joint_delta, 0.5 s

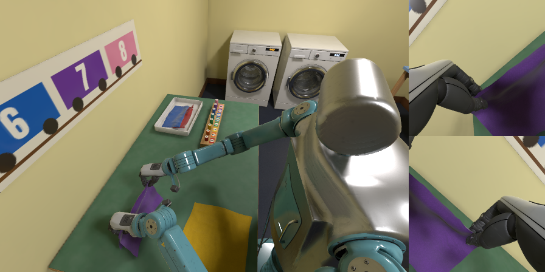R joints 53 14 -50 88 -1 -72 53, 646 -86 125, 33 -1 -95, 94 -5 33, 0, tips 15 38 126, 21 52 126, 5 52 127. L joints 53 15 -45 85 4 -65 44, 664 106 122, 32 -1 -95, -95 4 -32, 0, tips 15 -38 125, 21 -53 126, 4 -52 126. Torso joints 288. Base. Camera 351 372 818, 10 -74 -66, -99 -14 1

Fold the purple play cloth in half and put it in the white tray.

R538492509449479568494501t502520493i499489495m500493497 L536489497470466539517500t501482493i499513495m501506496
